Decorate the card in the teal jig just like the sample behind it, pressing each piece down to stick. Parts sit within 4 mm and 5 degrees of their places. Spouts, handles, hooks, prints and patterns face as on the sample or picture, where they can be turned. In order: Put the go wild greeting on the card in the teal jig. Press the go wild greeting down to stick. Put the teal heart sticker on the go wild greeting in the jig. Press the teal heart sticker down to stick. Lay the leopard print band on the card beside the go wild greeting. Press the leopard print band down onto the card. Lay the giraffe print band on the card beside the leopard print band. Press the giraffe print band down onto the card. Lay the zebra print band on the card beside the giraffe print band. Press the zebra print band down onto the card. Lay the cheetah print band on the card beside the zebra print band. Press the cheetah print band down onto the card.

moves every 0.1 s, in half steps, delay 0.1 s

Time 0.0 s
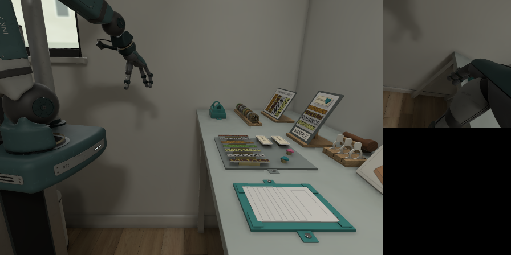C516 R447520470499600500552500586096t515488623i521606624m504606625e392441371

hold
Rm500498500
Ri498500500m500481499
Ri496500500m500456485
Ri495500500m501444462
Rm502457456
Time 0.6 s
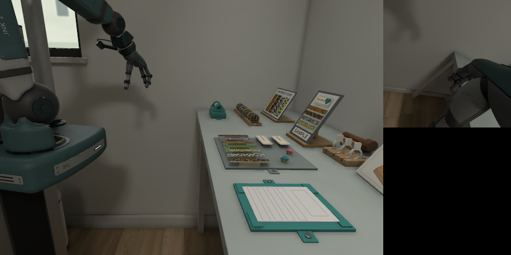C516 R447520470499600500552500586087t515488623i519605624m504574619e392441371

Ri498500500m502480467
Rm501495486
Rm501498493
Rm500500495
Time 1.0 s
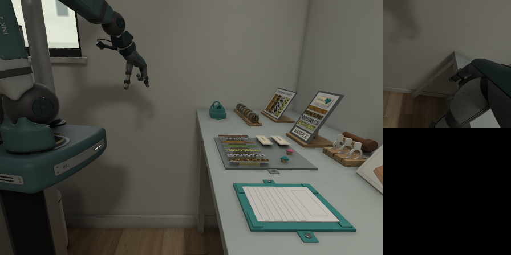C516 R447520470499600500552500586071t515488623i516605624m506544579e392441371

B500500497
B500500491
B500500481
B500500470
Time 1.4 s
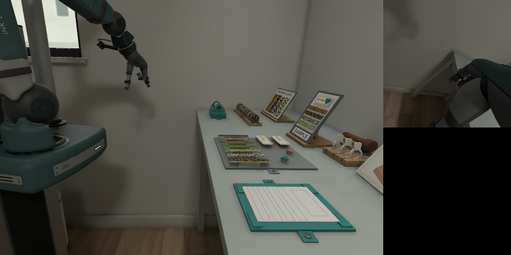C516 R448520469499600500553500585072t515488623i516605624m506544574e392441371

R502500499 B500500461
B500500453
B500500446
B500500439
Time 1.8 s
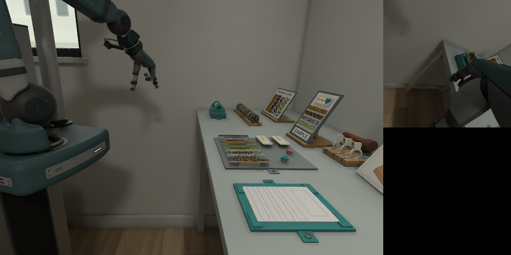C516 R458520461499600500563500577072t515488623i516605624m506544574e390441370

B500500433
B500500427
B500500423
R502500499 B500500420
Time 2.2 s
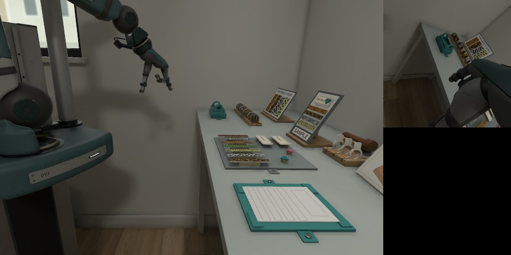C516 R471520445499600500578500563072t515488623i516605624m506544574e386441370

B500500419
B500500418
B500500419
B500500420
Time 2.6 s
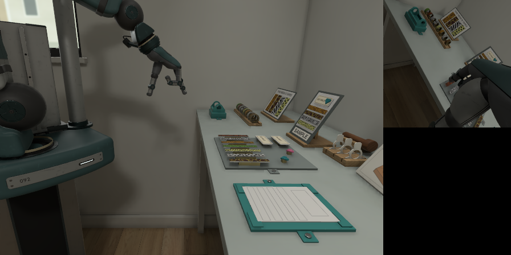C516 R482520422500600500591500542072t515488623i516605624m506544574e382441370

B500500423
B500500428
B500500433
B500500439
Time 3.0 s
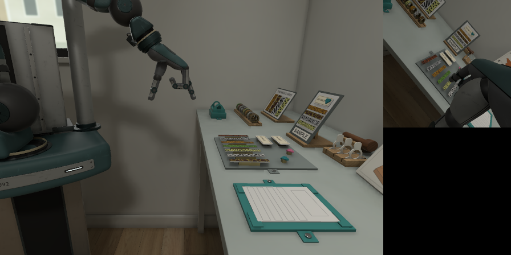C516 R488520400500600500598500521072t515488623i516605624m506544574e378441372

B500500446
B500500453
R498500501 B500500462
B500500471
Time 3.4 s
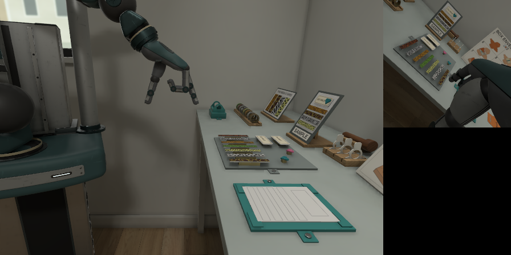C516 R488520384500600500600500505072t515488623i516605624m506544574e375441373

B500500481
B500500490
B503500497
B510500500
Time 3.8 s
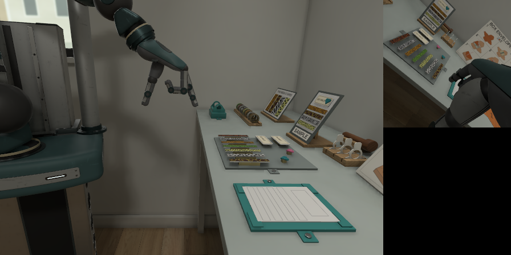C516 R488520379500600501600500500072t515488623i516605624m506544574e374441374

R502500499 B520500501
B530500500
B540500500
B548500500
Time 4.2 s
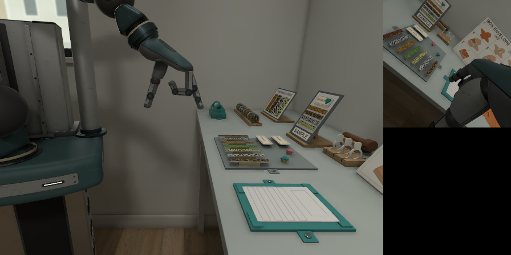C516 R491520370500600500600500500072t515488623i516605624m506544574e377441367

B555500500
B560500499
B564500499
B567500499
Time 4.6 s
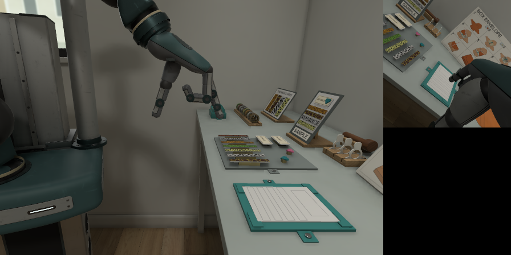C516 R500520347500600501600500500072t515488623i516605624m506544574e385441345

B569500499
B568500499
B566500499
B563500499
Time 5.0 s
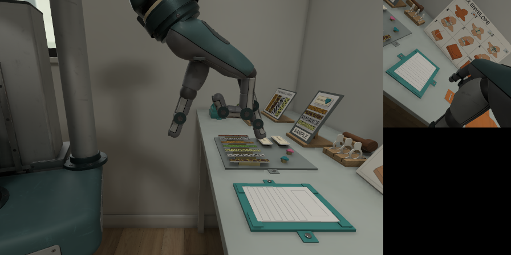C516 R510520319500600501600500500072t515488623i516605624m506544574e396441318

B558500499
B552500500
B545500500
B536500500
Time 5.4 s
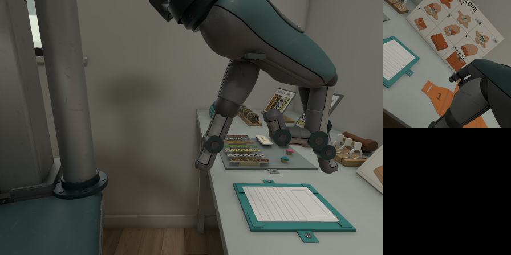C516 R519520296500600501600500500072t515488623i516605624m506544574e405441294

B526500499
B516500500
B507500501
B501500507
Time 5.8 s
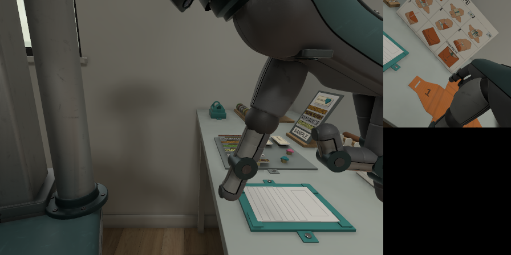C516 R523520287500600501600500499072t515488623i516605624m506544574e409441283

B499500520
B500500535
R500500500 B500500548
B500500558
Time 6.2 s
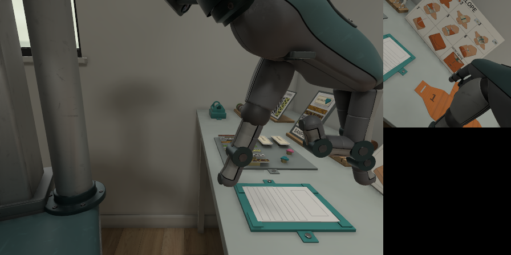C516 R523520294500600501600500507072t515488623i516605624m506544574e410441282

B500500567
R498498501 B500500572
B500500575
B500500574
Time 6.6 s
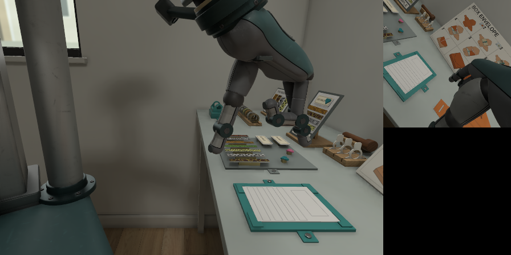C516 R521520315500600501596500527072t515488623i516605624m506544574e413441280

B500500571
B500500564
B500500556
B500500545
